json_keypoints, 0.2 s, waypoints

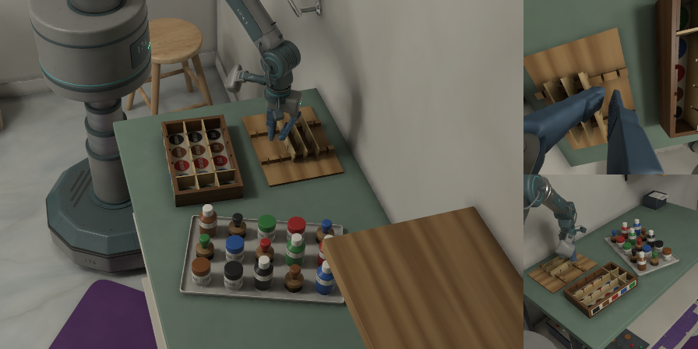R 649 -276 83, -1 0 -100, -100 1 1, 11. Base. Camera 953 -1712 1432, -16 68 -72, 96 26 4
{"arm": {"points": [650.7, -275.8, 203.1, 664.9, -276.4, 82.9, 633.9, -276.0, 83.3]}, "base": [0.0, 0.0, 0.000]}

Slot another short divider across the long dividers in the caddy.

{"arm": {"points": [672.5, -251.7, 203.4, 687.6, -249.6, 83.4, 657.0, -254.6, 83.5]}, "base": [0.1, 0.1, 0.000]}
